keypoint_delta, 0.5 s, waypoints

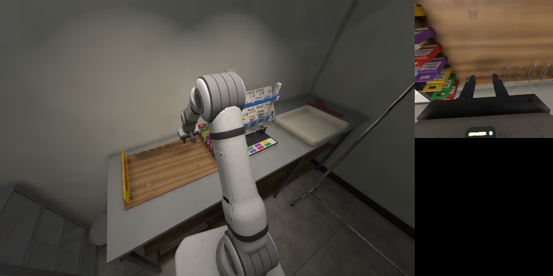R -120 576 633, -16 94 30, -89 0 -45, 39. Base. Head -14 41. Camera 715, 0 66 75, 100 0 0

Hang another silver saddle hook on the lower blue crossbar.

R383561528499498504499498504 B500500500 E500500
